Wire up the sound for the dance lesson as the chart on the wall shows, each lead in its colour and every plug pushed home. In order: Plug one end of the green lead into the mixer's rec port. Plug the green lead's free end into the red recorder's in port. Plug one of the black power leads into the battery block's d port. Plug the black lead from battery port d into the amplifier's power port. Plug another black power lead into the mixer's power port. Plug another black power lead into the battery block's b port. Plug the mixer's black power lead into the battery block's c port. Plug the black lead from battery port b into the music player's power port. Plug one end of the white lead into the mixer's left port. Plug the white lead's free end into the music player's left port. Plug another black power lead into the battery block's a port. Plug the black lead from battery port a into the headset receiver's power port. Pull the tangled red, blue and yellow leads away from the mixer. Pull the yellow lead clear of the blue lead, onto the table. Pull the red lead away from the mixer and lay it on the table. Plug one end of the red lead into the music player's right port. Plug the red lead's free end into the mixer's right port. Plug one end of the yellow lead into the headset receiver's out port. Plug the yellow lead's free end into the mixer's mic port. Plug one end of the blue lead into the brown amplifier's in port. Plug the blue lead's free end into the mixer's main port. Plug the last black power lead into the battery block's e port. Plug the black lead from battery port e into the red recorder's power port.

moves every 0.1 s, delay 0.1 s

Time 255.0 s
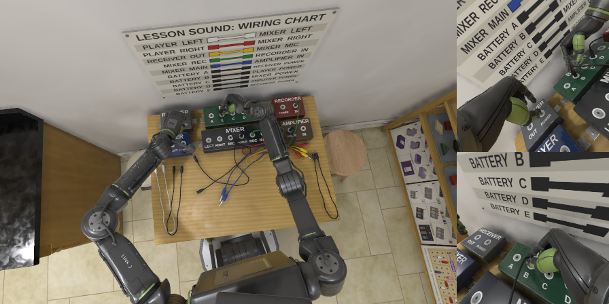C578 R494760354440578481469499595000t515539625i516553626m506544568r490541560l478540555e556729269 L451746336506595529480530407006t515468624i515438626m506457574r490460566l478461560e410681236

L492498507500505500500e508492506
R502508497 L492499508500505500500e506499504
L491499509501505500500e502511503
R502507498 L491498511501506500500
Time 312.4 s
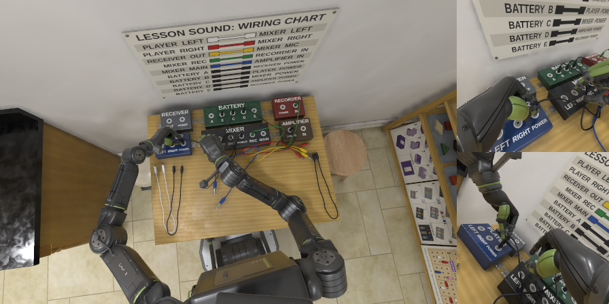C578 R475749313474588540453453574006t515532624i515562625m507544574r490540566l478539559e562750245 L446758320562579498496500400000t515461625i516446626m506456566r490458558l478459553e403710222

L501492498t501488497
L501491499m500501502r500501501
L501492499m500501500
L501494499t501490497i502511497m500500499r499500500
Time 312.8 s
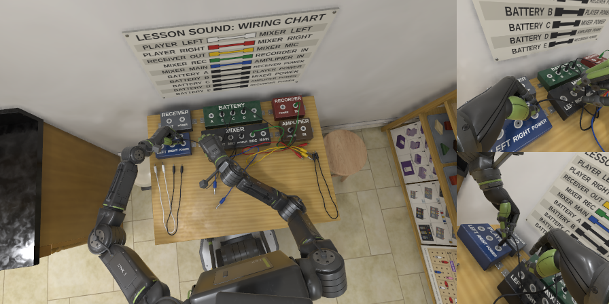C578 R475749313474588540453453574006t515532624i515562625m507544574r490540566l478539559e562750245 L446756319562579498496500400000t515460625i516445626m506456567r490459559l479459554e403709222

Lr499499499l500500499
hold
hold
hold
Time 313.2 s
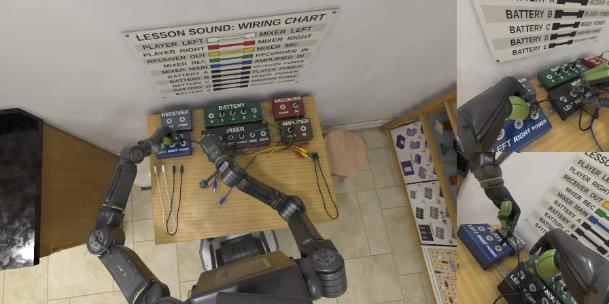C578 R475749313474588540453453574006t515532624i515562625m507544574r490540566l478539559e562750245 L446754319561579498496500400000t515460626i516446626m506456566r490458558l478459553e402708222

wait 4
Lm500500499
hold
hold
hold
R502499506500495500500e511491514 L502499499
R504499514500489500500
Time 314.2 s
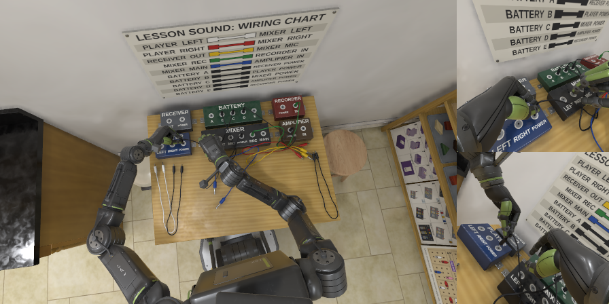C578 R475749313474588540452453574006t515532624i515562625m507544574r490540566l478539559e562750245 L446754319562579498496500400000t515460626i516446626m506456565r490458558l478459553e402708222

R507500523500483500500 L503500500
R508500528500479500500
R508499530500479500500 L502500499
R508498529500479501500
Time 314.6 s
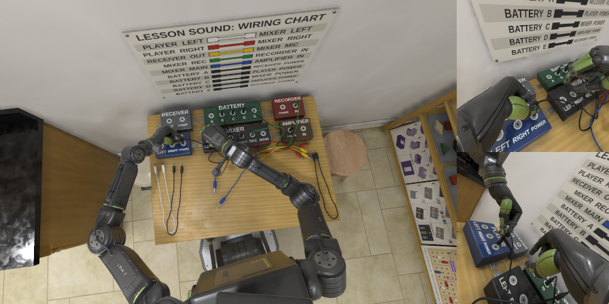C578 R477750323466588532434453559006t515532624i515562625m507544574r490540566l478539559e572741257 L447755320561579497496500400000t515460626i516446626m506456565r490458558l478459553e403708222

R508498525500482501500 L501500499
R507497521500487501500
R504497512500492501500 L502499499
hold
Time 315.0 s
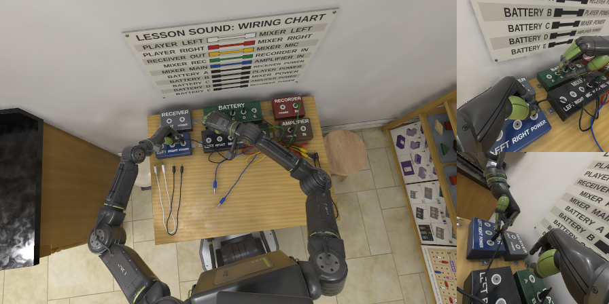C578 R479749333459588522422453542006t515532624i515562625m507544574r490540566l478539559e579727269 L447755320561579497496500400000t515460626i516446626m506456565r490458558l478459553e403709222

hold
L501498498
hold
hold
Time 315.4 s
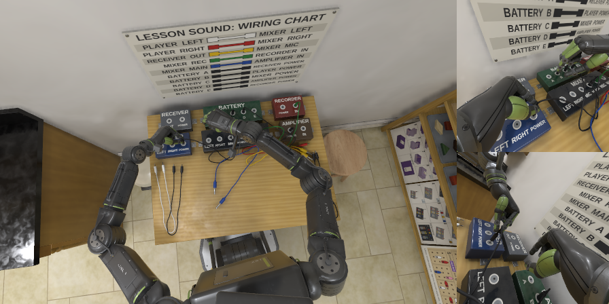C578 R479749334458588522422453541006t515532624i515562625m507544574r490540566l478539559e579725270 L447755319561579497496500400000t515460626i516446626m506456565r490458558l478459553e403709222

hold
hold
R500499498
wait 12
L500500499
L499502499
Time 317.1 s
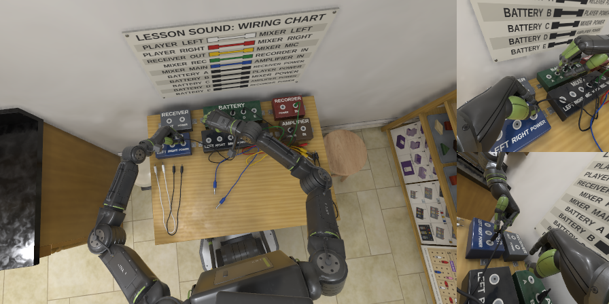C578 R479749334458588522422453541006t515532624i515562625m507544574r490540566l478539559e579725270 L447755319561579497496500400000t515460626i516446626m506456565r490458558l478459553e403709222

L500502499
L501501499
L501502499
L500503498
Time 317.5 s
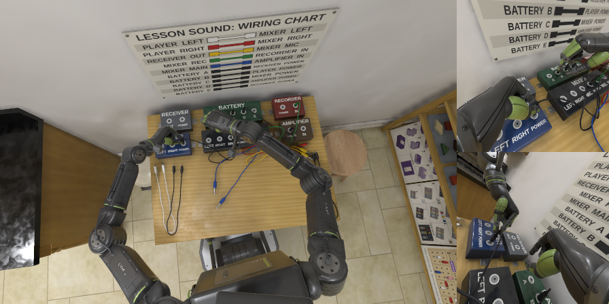C578 R479749334458588522422453541006t515532624i515562625m507544574r490540566l478539559e579725270 L447757320562579497496500400000t515460626i516446626m506456565r490458558l478459553e403709222

L499503498
L498503498
Lt500489496i501511496
hold
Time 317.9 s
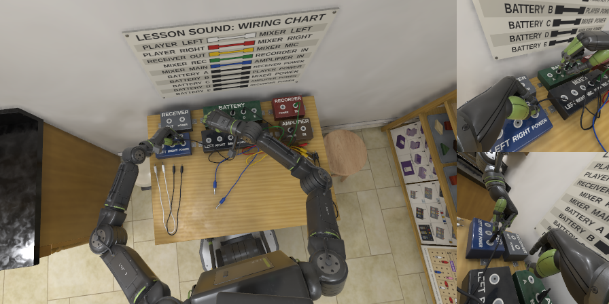C578 R479749334458588522422453541006t515532624i515562625m507544574r490540566l478539559e579725270 L446758319562579498496500400000t515461625i517446626m506456565r490458558l478459553e403710222

Lm500500501
Ll500500501
Lm500500502r500500501
L499502498
L498502498r500501501l501500501
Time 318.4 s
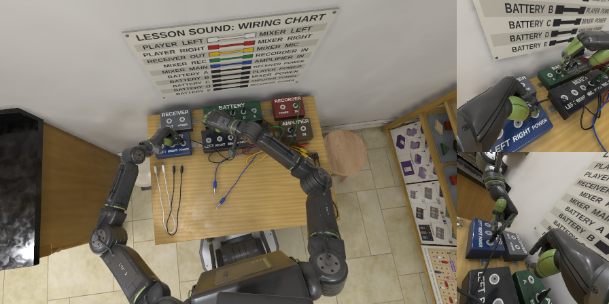C578 R479749334458588522422453541006t515532624i515562625m507544574r490540566l478539559e579725270 L446758319562579498496500400000t515462625i516447626m506456567r490458559l478459554e403710222

Lm500500501
Lr500500501
hold
hold
L500504498
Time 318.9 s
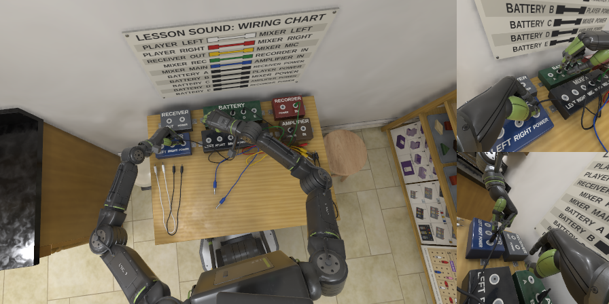C578 R479749334458588522422453541006t515532624i515562625m507544574r490540566l478539559e579725270 L445758319562579498496500400000t515462625i516447626m506456568r490458560l479459555e403710222

L500505498
L500507498
L501508498
hold
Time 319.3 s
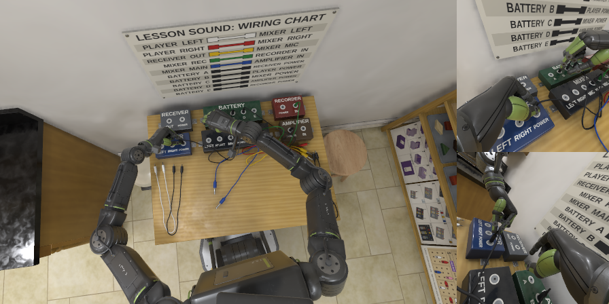C578 R479749333458588522422453541006t515532624i515562625m507544574r490540566l478539559e579725270 L445758319562579498496501400000t515462625i516447626m506456568r490458560l479459555e403711222

hold
hold
L501508497
L501510497
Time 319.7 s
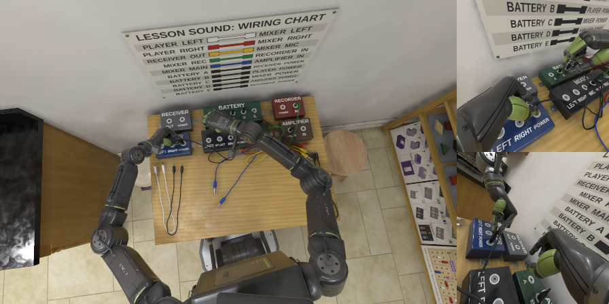C578 R479749334458588522422453541006t515532624i515562625m507544574r490540566l478539559e579725270 L445758320562579498496501400000t515462625i516447626m506456568r490458560l479459555e404711222

L501511497
L502513497499501501500
L502514496
L502515496
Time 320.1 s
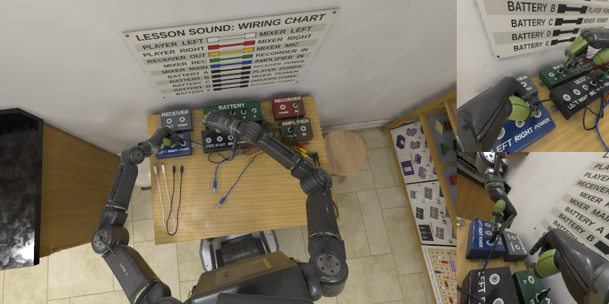C578 R479749333458588522422453541006t515532624i515562625m507544574r490540566l478539559e579725270 L445759320562578499496501400000t515462625i516447626m506456568r490458560l479459555e404712222

L501513497
L500514496
L500514496
Lt498487497i502508497
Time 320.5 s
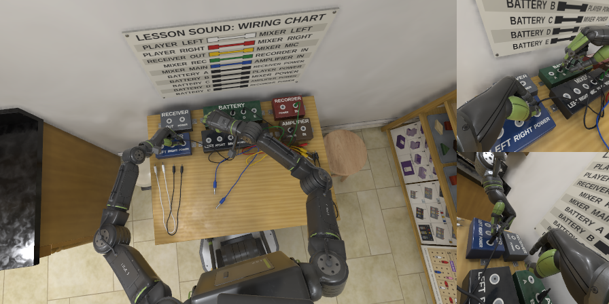C578 R479749333458588522422453541006t515532624i515562625m507544574r490540566l478539559e579725270 L445761320562578498496501400000t518461625i517450625m506456568r490458560l479459555e405713222

Li501506498
hold
R503498499 Lt498486496i501508497
R507492497500500499500 L504504497t498497498i500499500m500500502r500501502l500501502
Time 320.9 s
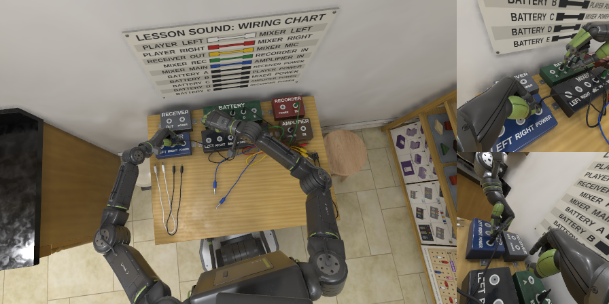C578 R479749333458588522422453541006t515532624i515562625m507544574r490540566l478539559e579725270 L444762320562579498496501400000t518460626i517450625m506456568r490458560l479459555e405713222

R513486494499500498500 L504501497m500501503r500500502l500500502
R522482490499499498500 L505499498t498501499i499497501m500501504r500500502l500500502
R531482486498499497500 L504498498t499507500i499491501m500500504r500500502l501501502
R540482481497500495500 L504498498t499511500i498487500m500500503r500500502l501501503
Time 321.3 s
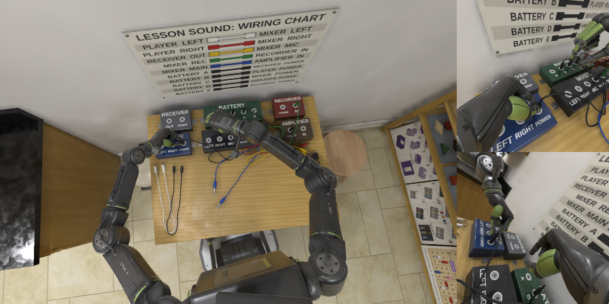C578 R484744331460589521421455541006t515532624i515562625m507544574r490540566l478539559e584724270 L444762319562579498496500400000t516461625i517448626m506457571r490459562l478460557e405713222

R547481477497499494500 L503497498t499510499i498486499m500500502r500500502
R551482476497499494500 L499494499i499491499
R552483475496499494500 L494489499i500497500r500501501
R552484475496499494500 L490485499r500501501
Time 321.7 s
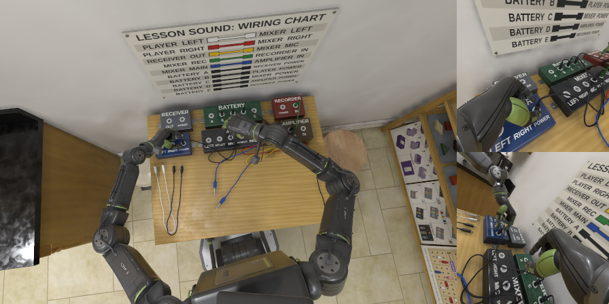C578 R504737322467593517417463542006t515532624i515562625m507544574r490540566l478539559e602718266 L445761319561579497496500400010t515471624i515435625m507457574r490459565l479461559e404712222

R552484475496499493500 L488482499t500497500i500504500
R552486475496499493500 L491479497500502501500t500498500i500501500e495488501
R553486475496499493500 L494476492500504501500t501493499i501505499m500500499r500500499l500500499e492485498
R553486475496498493500 L494470484501507503500t500499500i500502500m500499500r500500501l500501500
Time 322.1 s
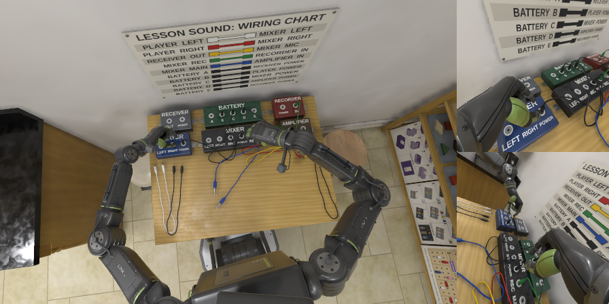C578 R527731311476596512414473543006t515532624i515562625m507544574r490540566l478539559e621708256 L440754319561579497495500400008t515470624i515436625m507457574r490460566l479461560e402709221

R553487475496498493500 L490466477501511504500t501495499i501507499m500500499r500500499l500500499
R552488474496499493500 L487463470501514505500t500501500i499500500m500500501r500500501l500500501
R552487475496499493500 L486462465501517506500t500494499i500505499m500500499r500500499l500499499
R552487475496499494500 L484462462502519507500t500501500i499500500m500500501r500500501l500500501
